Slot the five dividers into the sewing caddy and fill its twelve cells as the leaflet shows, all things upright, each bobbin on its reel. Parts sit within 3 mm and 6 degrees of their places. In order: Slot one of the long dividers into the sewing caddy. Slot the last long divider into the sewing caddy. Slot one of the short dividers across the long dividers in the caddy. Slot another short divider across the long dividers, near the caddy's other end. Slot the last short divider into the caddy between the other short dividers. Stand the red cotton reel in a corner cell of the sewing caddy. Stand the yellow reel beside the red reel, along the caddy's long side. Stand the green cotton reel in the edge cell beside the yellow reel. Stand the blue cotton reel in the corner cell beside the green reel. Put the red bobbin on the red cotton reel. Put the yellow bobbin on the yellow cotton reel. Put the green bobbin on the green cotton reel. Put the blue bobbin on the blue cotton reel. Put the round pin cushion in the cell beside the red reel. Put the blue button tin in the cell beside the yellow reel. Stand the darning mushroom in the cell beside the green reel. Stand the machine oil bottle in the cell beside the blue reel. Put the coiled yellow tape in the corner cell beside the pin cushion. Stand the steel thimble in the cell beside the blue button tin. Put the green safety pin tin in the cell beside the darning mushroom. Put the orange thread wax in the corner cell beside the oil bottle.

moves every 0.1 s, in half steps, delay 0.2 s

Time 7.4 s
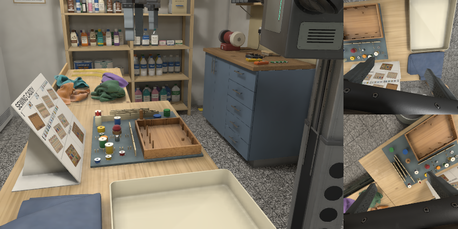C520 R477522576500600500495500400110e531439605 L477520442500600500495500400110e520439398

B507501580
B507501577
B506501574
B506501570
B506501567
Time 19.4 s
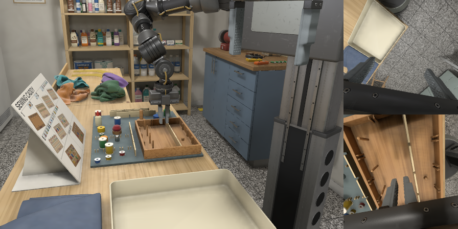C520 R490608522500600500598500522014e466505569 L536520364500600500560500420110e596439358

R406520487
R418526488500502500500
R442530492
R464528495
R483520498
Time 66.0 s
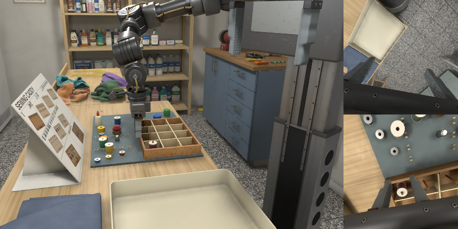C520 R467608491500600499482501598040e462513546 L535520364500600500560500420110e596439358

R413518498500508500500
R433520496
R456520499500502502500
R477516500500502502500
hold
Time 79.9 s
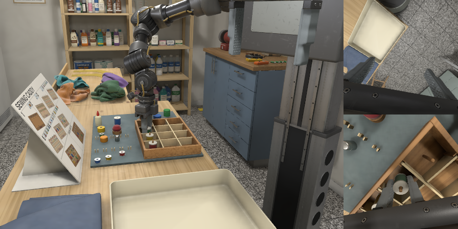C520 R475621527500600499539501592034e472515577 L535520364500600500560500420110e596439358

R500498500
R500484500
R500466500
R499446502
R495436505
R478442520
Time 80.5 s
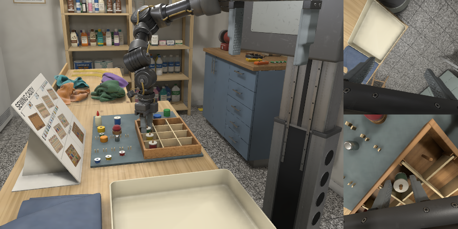C520 R475618527500600500539501592040e472514578 L535520364500600500560500420110e596439358

R458458538
R438476557
R425490569502500500506
R420500574
R420506574
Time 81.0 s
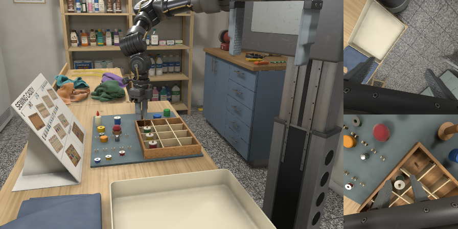C520 R470607532500600499539501592040e474505586 L536520364500600500560500420110e596439358

R422512574
R423516571
R431520563
R443522552e493502489
R460522537
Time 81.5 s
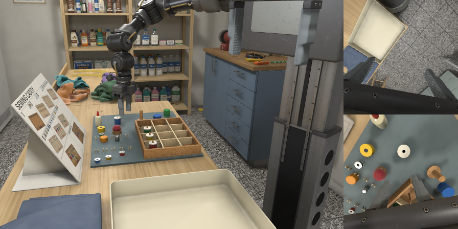C520 R448608552500600500539500592046e478503591 L536520364500600500560500420110e596439358

R475520523
R490512511
hold
hold
R502500500
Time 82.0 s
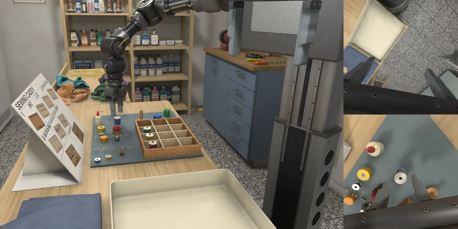C520 R439613561500600500539500592046e476504589 L535520364500600500560500420110e596439358

hold
R502500500500502500500
R501500498
hold
hold
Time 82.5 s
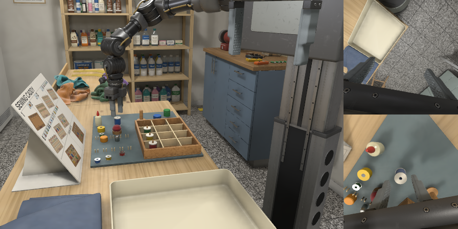C520 R439613560500600500539500592046e476504589 L535520364500600500560500420110e596439358

hold
R500512502
R500524502500498500500
R500534500
R498536499
R500532500
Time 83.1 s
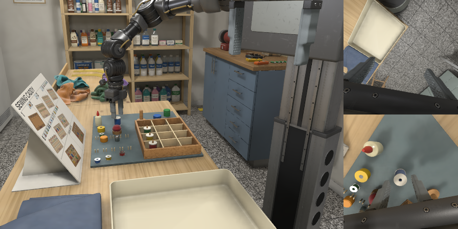C520 R439616560500600500539500592046e476505588 L535520364500600500560500420110e596439358

R500524500
R500514502
R500508500
hold
hold
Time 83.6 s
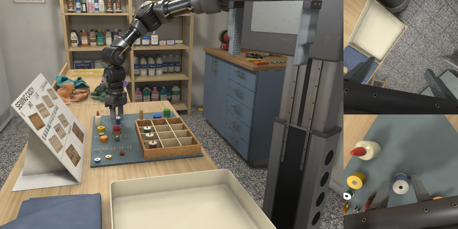C520 R439623560500600500539500592046e475509585 L535520364500600500560500420110e596439358

hold
R500498500500500500460
R500498500500500500460
R500498500500500500460
R502500500500500500468
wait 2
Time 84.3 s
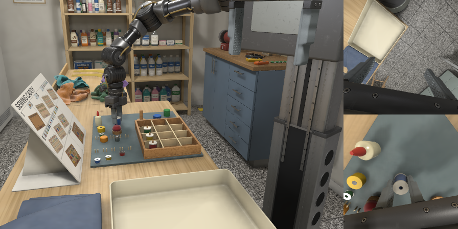C520 R439623560500600500539500592029e475510585 L535520364500600500560500420110e596439358

R500492500
R504478499
R516460492
R539448482
R560446470
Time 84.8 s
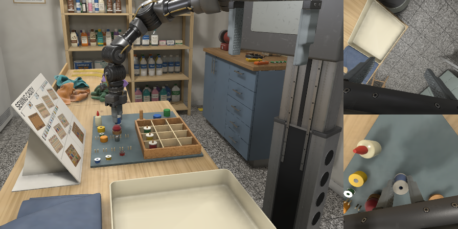C520 R440620560500600500539500592028e475508586 L535520364500600500560500420110e596439358

R577452462
R584462458
R588472455
R584482458
R573492463
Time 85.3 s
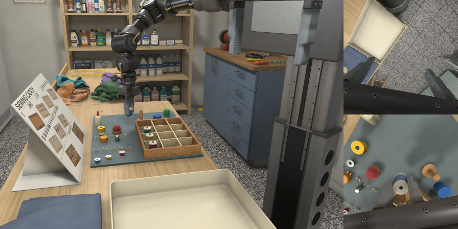C520 R454609553499600500539500592028e479502594 L536520364500600500560500420110e596439358

R555500472
R538508480
R522510490
hold
hold
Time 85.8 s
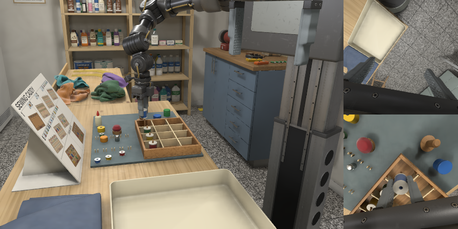C520 R471608544500600500539500592028e479503593 L536520364500600500560500420110e596439358

hold
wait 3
R498500500
hold
hold
hold
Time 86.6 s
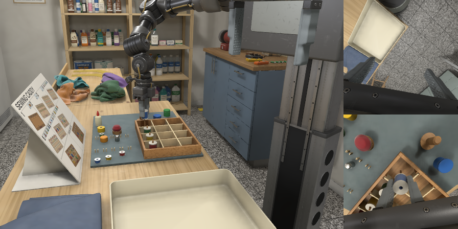C520 R471608544500600500539500592028e479503593 L535520364500600500560500420110e596439358

R502502500
R502506500
R500510500
R500512500
R500520500
R500528500
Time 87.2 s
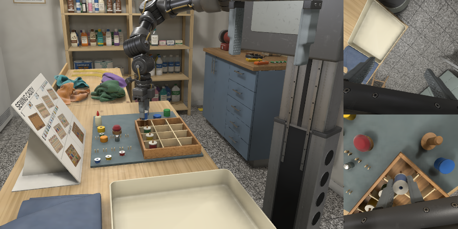C520 R471610544500600500539500592028e479504593 L535520364500600500560500420110e596439358

R500534500e493510487
R502532500
R500532498
R502532500
R500522500
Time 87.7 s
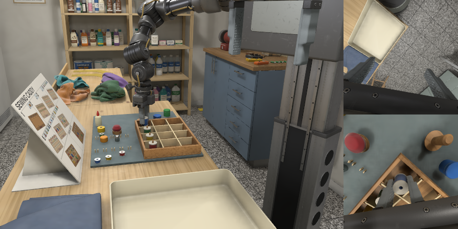C520 R471617544500600500539500592028e478507590 L535520364500600500560500420110e596439358

R500512500
R500504500
hold
hold
R500500500500500500512
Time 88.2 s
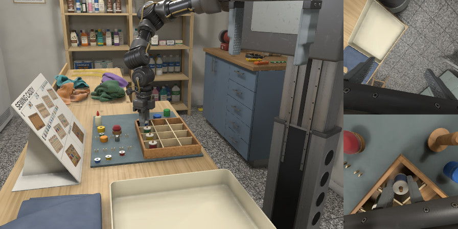C520 R471621544500600500539500592028e477509589 L535520364500600500560500420110e596439358

hold
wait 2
R500496500
R502484500
R500466500
R500448498
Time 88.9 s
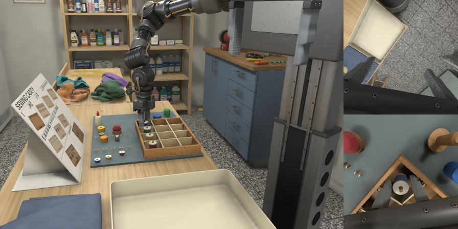C520 R471621544500600500539500592040e477509589 L535520364500600500560500420110e596439358

R499438494
R493448473
R487464448500498500500
R480484421500496500500
R473496404500494500496
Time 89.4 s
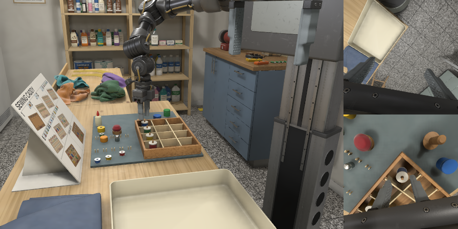C520 R471610542500600500539500592040e478504591 L536520365500600500560500420110e596439358

R471508396500494498500
R471512396500494498500e458522401
R472518398500496500500
R472520398500496502500
R474524399500496502500
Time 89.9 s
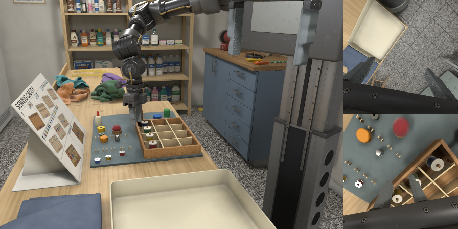C520 R464609519501600499535500594036e468510572 L535520364500600500560500420110e596439358

R475526403500494500500
R478528413
R482528428500496500500
R488526452
R493520471
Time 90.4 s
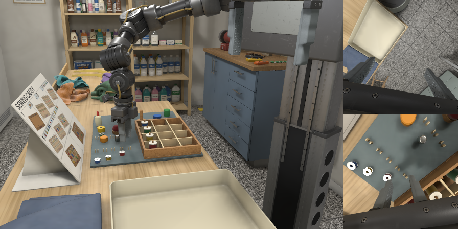C520 R458615495501600500531500595036e463516547 L535520364500600500560500420110e596439358

R497512488
hold
hold
hold
R500512500499498502500
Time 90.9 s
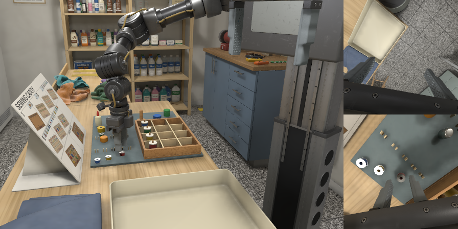C520 R456619487501600500530500595036e464519539 L535520364500600500560500420110e596439358

R500524500
R500528502
R500524500
R500516502
R500508500
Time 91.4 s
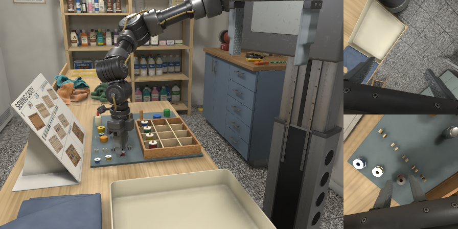C520 R456623487500600499529501596036e464521539 L535520364500600500560500420110e596439358

hold
hold
hold
R500500500500500500464
hold
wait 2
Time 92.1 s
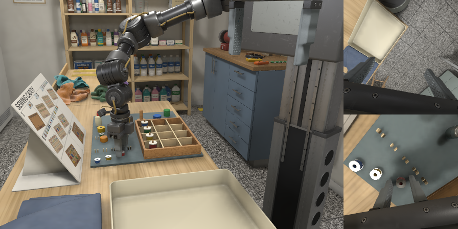C520 R456625487499600499529501596036e465523538 L535520364500600500560500420110e596439358

hold
hold
R502490500
R504474499
R515452502
R539436509
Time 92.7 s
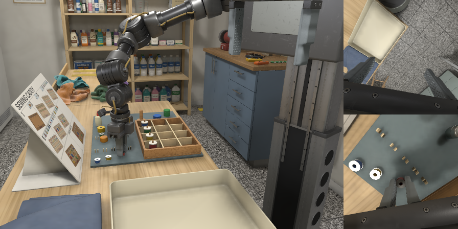C520 R456625487500600499529501596020e465523538 L535520364500600500560500420110e596439358

R567434512
R586444515e495476520
R595464517
R591482516
R573500512
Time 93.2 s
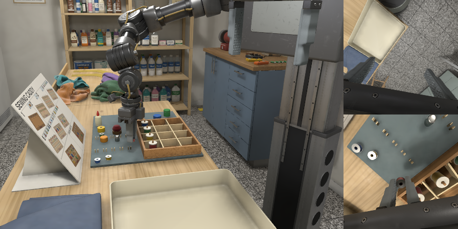C520 R467611489499600499529501596020e463516544 L535520365500600500560500420110e596439358

R548512508
R528514503
R511508501
hold
hold
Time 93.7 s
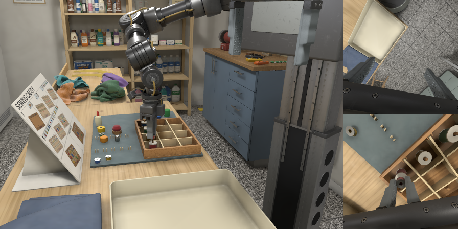C520 R483610492499600499529501596020e464519545 L535520364500600500560500420110e596439358

hold
R500504500
R500508500
R500512500
R500512500
R500512500
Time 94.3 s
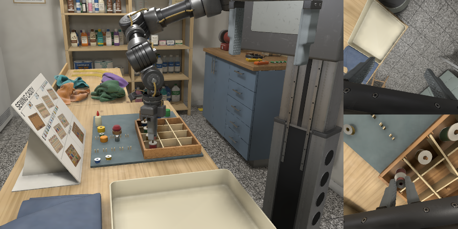C520 R483611492500600499529501596020e464519545 L535520364500600500560500420110e596439358

R500512500
R500510500
R500508500
hold
hold
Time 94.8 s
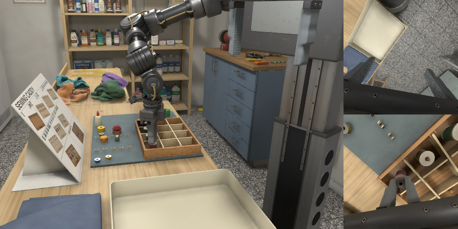C520 R483614492500600499529501596020e465521544 L535520364500600500560500420110e596439358

hold
hold
R500500500500500500511
hold
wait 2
R500492500
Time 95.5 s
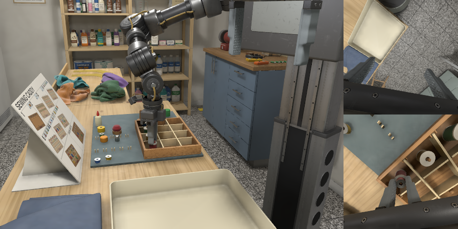C520 R483615492499600499529501596029e465521544 L535520364500600500560500420110e596439358

R500474500
R486466495
R462470487
R432486478
R407500468
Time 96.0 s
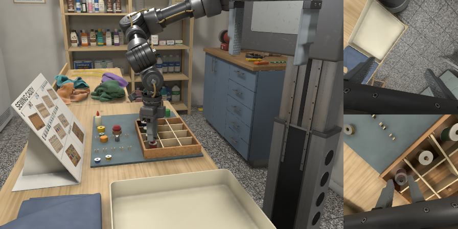C520 R482611491499600499529501596031e464519545 L535520364500600500560500420110e596439358

R396516465500500500506e494488467
R394524463502500500500
R398530464
R413532468
R432532478
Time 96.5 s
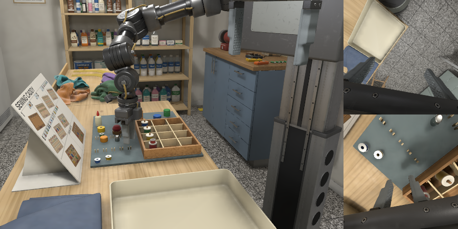C520 R460612484500600500529500596037e463516538 L535520365500600500560500420110e596439358

R455528487
R476520494
R491510496
hold
hold
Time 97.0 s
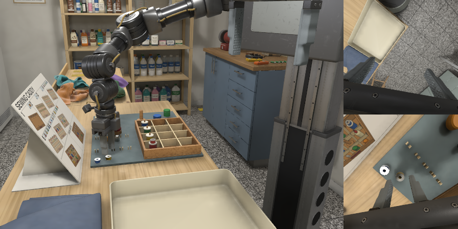C520 R445619479500600500529500596037e464519528 L535520364500600500560500420110e596439358

hold
hold
R502514501
R502524501
R504530501
